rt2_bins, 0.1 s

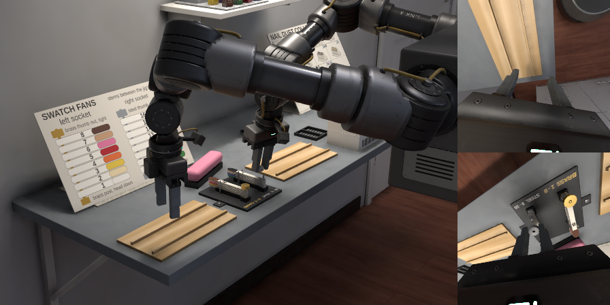R 556 -30 74, 20 -6 -98, 31 95 0, 20. L 548 340 110, 0 0 -100, -90 43 0, 60. Base. Camera -303 1290 743, 55 -75 -37, -81 -59 0

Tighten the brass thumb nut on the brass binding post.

0 124 129 128 128 128 128 254 128 128 128 128 128 128 117 128 128 128
